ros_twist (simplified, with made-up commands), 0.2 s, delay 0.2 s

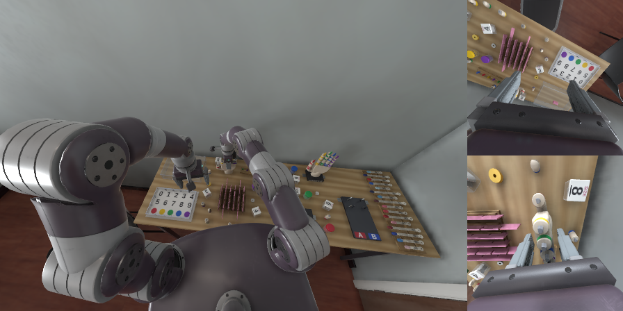R 565 -62 99, -1 0 -100, 100 -9 -1, 48. L 336 101 330, 0 0 -100, 0 100 0, 94. Base. Camera 18 -11 898, 60 -9 -79, -15 -99 0

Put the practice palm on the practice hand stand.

right_twist: {linear: {x: 0.000, y: 0.000, z: 0.000}, angular: {x: 0.00, y: 0.00, z: 0.00}}
right_gripper: {position: 0.048}
left_twist: {linear: {x: 0.000, y: 0.000, z: 0.000}, angular: {x: 0.00, y: 0.00, z: 0.00}}
left_gripper: {position: 0.094}
cmd_vel: {linear: {x: 0.000, y: 0.000}, angular: {z: 0.00}}
